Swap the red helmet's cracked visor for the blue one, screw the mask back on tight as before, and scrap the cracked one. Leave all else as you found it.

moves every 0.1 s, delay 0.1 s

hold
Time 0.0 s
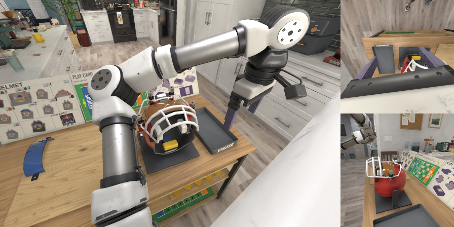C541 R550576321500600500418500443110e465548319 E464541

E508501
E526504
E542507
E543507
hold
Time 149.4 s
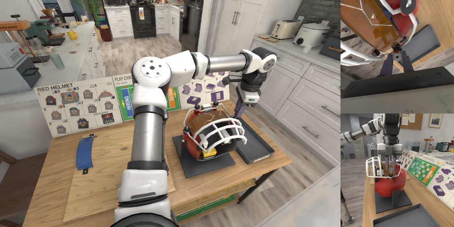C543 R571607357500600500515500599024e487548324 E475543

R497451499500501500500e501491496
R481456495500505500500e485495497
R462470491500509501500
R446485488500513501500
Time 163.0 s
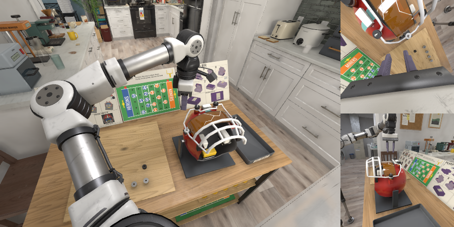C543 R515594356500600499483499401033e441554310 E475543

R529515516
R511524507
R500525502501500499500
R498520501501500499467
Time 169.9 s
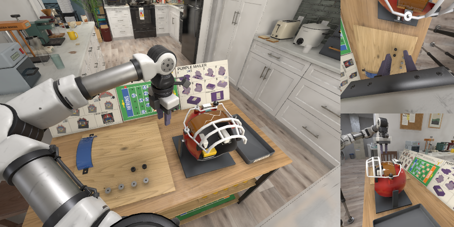C543 R495599340500600500562500422033e421554291 E475543

R557485529500496500500
R558491530500496500500
R558495532501497499500
R558497532501497499500
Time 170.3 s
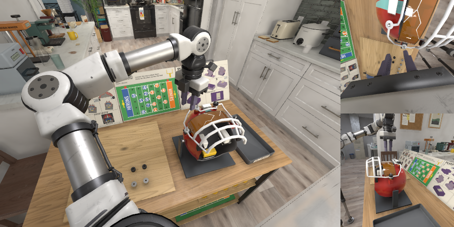C543 R519592352499600499567500425033e442548308 E475543

R557499532501497500500
R554505530501497500500
R547513527
R528523517501499500500
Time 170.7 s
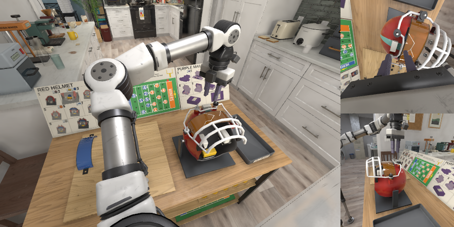C543 R542591365500600499570500428033e466547320 E475543

R510530507
R499528502
R498522501500500499467
R499512501
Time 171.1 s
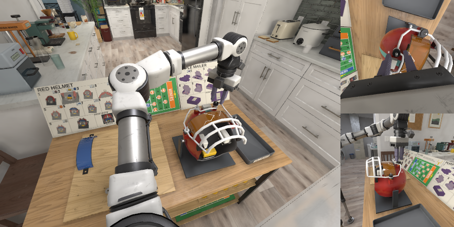C543 R550602369500600500570500429033e473553324 E475543

hold
hold
hold
hold
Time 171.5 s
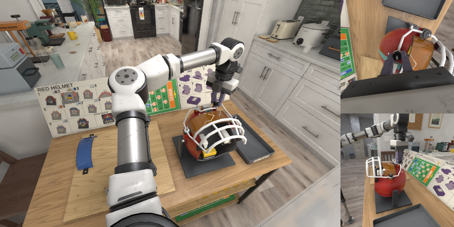C543 R550604369500600500570499429021e472554324 E475543

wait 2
R500491500
R500480500
R500470499
R495467497501499500500
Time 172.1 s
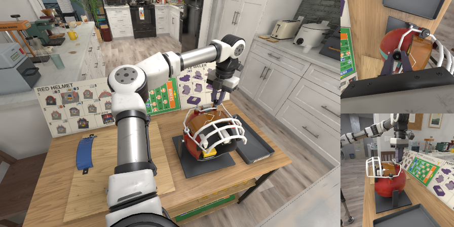C543 R550601369500600500570499429021e473552323 E475543

R478474488500497500500
R458486478500495500500
R447496471500493500500
R444501469499493500500e443499474
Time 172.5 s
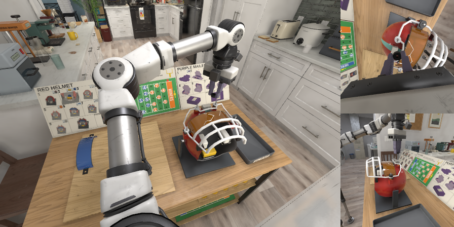C543 R541590364500600500573500432021e464546319 E475543

R444503469499493501500e445502471
R444505469499493501500
R444507469499493500500
R444510470499493500500
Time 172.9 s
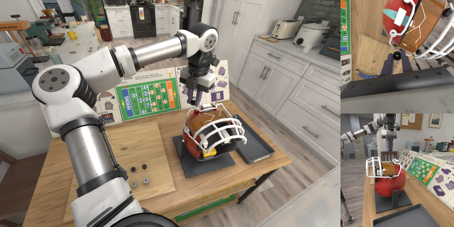C543 R518591352500600501580501439021e441546307 E475543

R444516473499492500500
R445522475499492500500
R446529478499493500500
R448533480500493501500
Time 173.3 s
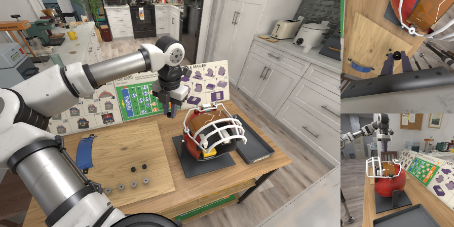C543 R495597341500600500586500448021e422550289 E475543

R452538483500493501500
R454541486500493500500
R455544487500493500500
R455544487500493500500
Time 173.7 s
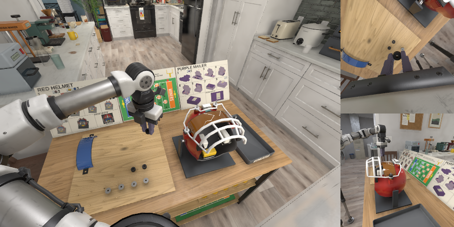C543 R475612333500600500590500457021e409559272 E475543

R455544487500493501500
R455544487500493501500e488528464
R457545488500493500500e490527464
R459547489500494500500e493524467
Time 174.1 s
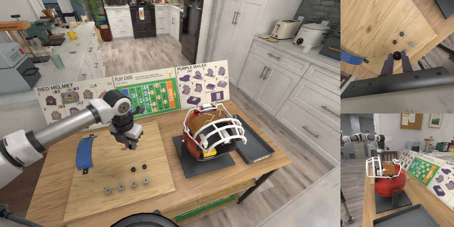C543 R457631328500600500594500467021e402570256 E475543

R465551490500495501500e496524475
R472555492500496501500
R483557495
R492555498500499500500
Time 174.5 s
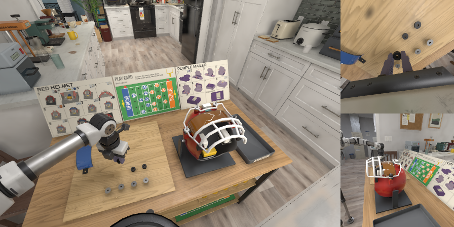C543 R442651324500600500597500474021e400580245 E475543

R499545499
R500532500
R500520500
R500514500
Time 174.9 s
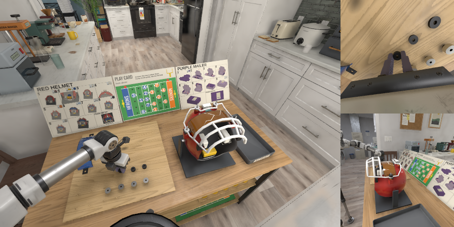C543 R440670324500600500597500475021e401589246 E475543

hold
R500502500
hold
hold
R500501500500500500515
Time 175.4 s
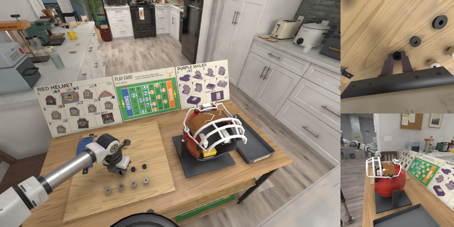C543 R440674324500600500597500475021e401591246 E475543

hold
hold
hold
hold
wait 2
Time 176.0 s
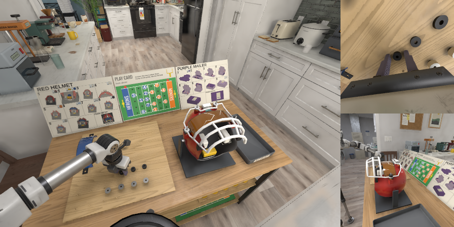C543 R440674324500600500597500475036e401591246 E475543

hold
R500489501500501500500
R500475501500503500500
R501459501500505500500e498479496
R504448501500507500497e499475498
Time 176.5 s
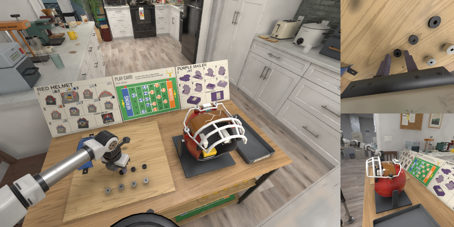C543 R440667324500600500596500472036e401588246 E475543

R513442503500510500500e500471504
R522442506500512500500e502469514
R533446509499514500500e503472523
R540450511499515500500e506477532
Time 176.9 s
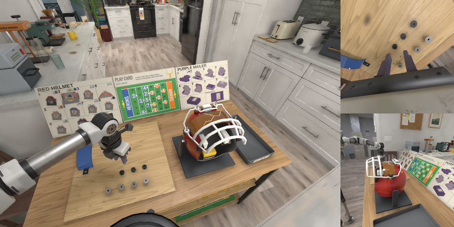C543 R446644325500600501591501459033e401577247 E475543

R544452513499515500500
R545453513500515499500
R545454513500515499500
R545454513500516499500
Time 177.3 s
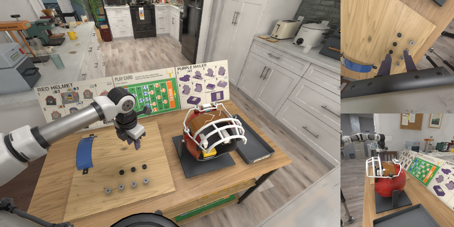C543 R464624330500600500580500440033e404567261 E475543

R546455513500516500500
R547456513500515500500
R550460513500514500500
R552464514499514500500
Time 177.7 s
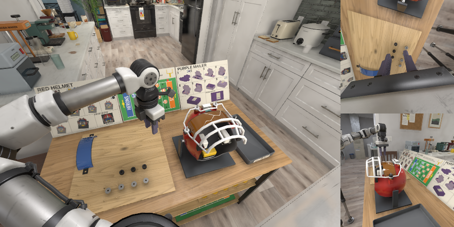C543 R483606336500600500565501424033e412557277 E475543

R556470515500513499500
R558476515500511499500
R561483515500510500500
R562489515500509500500
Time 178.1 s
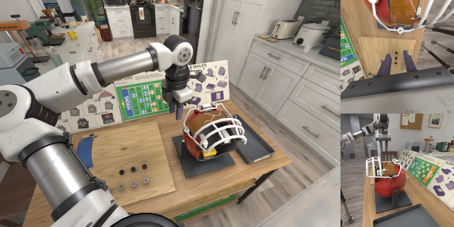C543 R507594341500600500550500414033e427549295 E475543

R563494515500508500500
R562497515501507499500
R563498515501507499500
R563498515501507499500
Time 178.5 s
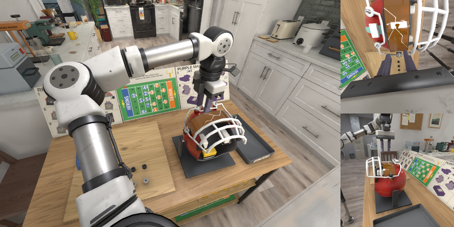C543 R536591348500600500539500408033e454545314 E475543

R563498515500507500500
R562499515500507500500
R560505515501507500500
R554515513501506499500
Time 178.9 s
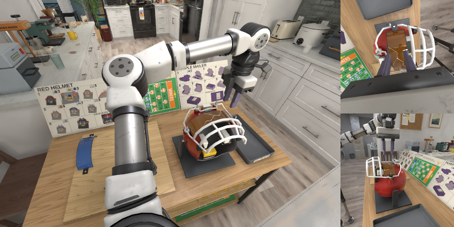C543 R559591353500600499530499405033e473545321 E475543

R535534509
R514550505501501500500
R501549503
R499538501
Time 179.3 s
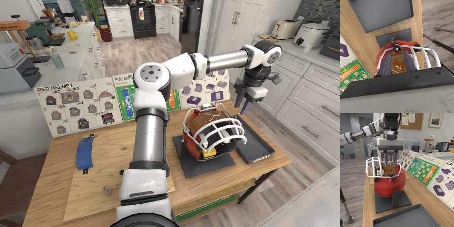C543 R571606356499600500526500403033e487552325 E475543

R499527500
R499520500500500500467
R499511500
hold
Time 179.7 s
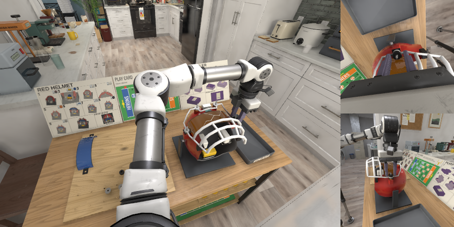C543 R571616356500600500526500403033e486558327 E475543

hold
R500500500
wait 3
R500490501
R500479501
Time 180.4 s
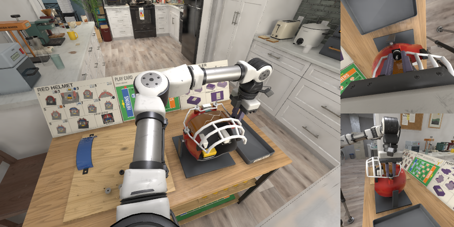C543 R571616356500600500526500403022e486558327 E475543

R500467500
R499460499
R494450498500499500500
R486448496500498500500
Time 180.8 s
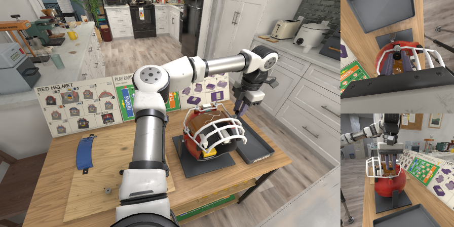C543 R571604357500600500526500403022e487553325 E475543

R466464492500494500500
R447487488500491500500
R435500486499489500500e436498485
R434503485499489500500e436501481
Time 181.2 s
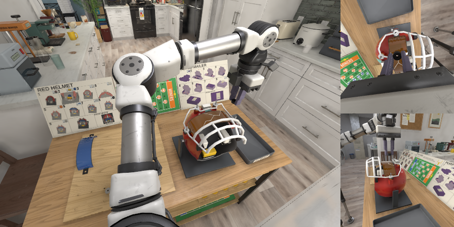C543 R558590354500600501533501406022e475544321 E475543

R435504484499489500500
R435504484499489501500
R434504484499489500500
R434505485499489500500
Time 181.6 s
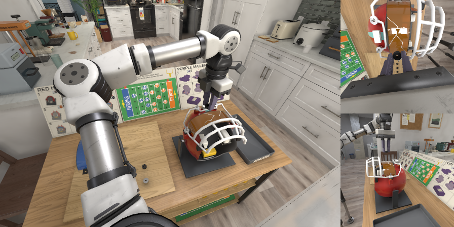C543 R531591347500600500547500412022e449545311 E475543

R434508485500489500500
R435512484500488501500
R437519484499488501500
R439523484499488501500
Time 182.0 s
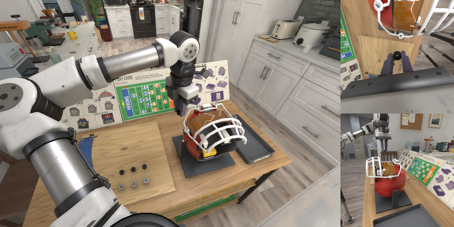C543 R504594341500600501561500421022e427547295 E475543

R441529485499488500500
R443533485500488500500
R446538486500488500500
R448540486500488501500e477525457
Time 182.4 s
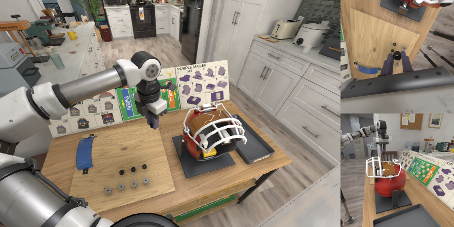C543 R480605335500600500574500432022e412555276 E475543

R449541486500488501500e480527457
R449541485500489500500e484525456
R449541485500489500500e488523457
R449541486500488501500
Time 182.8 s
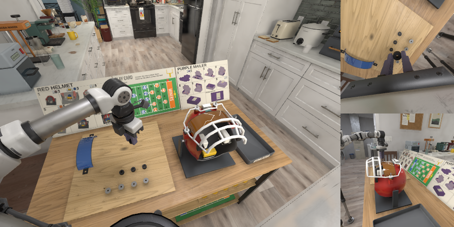C543 R458622329500600500584500446022e403565257 E475543

R449541486500488501500
R451543486500489500500
R456548487500490500500
R464553490500492501500
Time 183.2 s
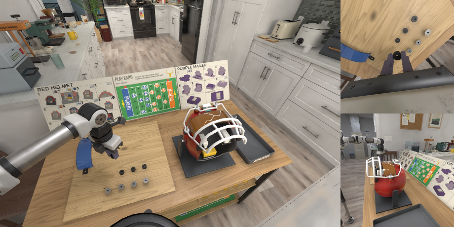C543 R438639323501600500592499460022e400574241 E475543

R477558494500495501500
R489558497
R497548499
R500535500e502522503
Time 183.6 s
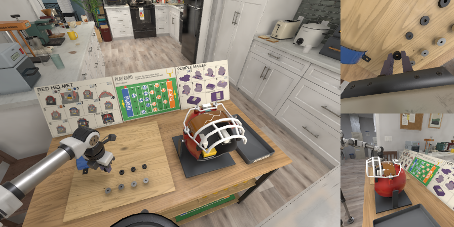C543 R427662320500600500595499468022e400585236 E475543

R500523500
R500516500
R500508500
hold
